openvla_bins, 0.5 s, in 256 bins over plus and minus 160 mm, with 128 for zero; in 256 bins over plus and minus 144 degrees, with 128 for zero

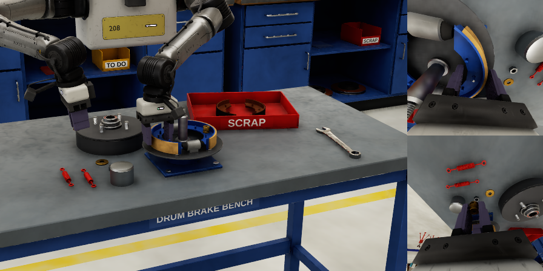R -303 -32 1573, 11 90 41, -41 -34 85, 17. L -118 4 1652, -1 93 36, -92 14 -38, 46. Base. Camera 682, 1 -93 -36

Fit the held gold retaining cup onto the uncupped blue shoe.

129 128 128 128 128 128 1 130 89 114 128 128 128 124 128 128 128
